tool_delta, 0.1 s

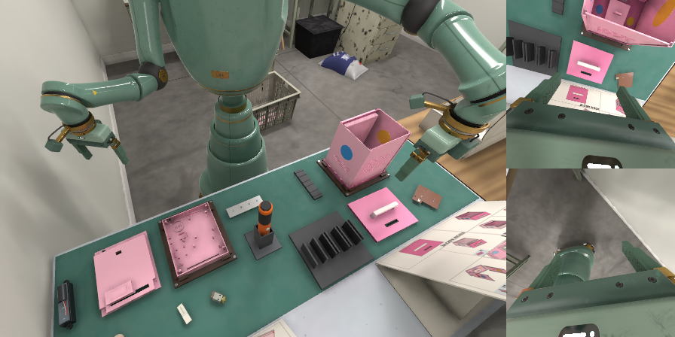R -445 546 469, 0 100 0, -99 0 15, 110. L 386 421 341, -2 100 3, 87 1 49, 103. Camera 637, 1 79 62, 100 -1 0

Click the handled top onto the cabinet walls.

R500500500500500500500 L486498550499497510500
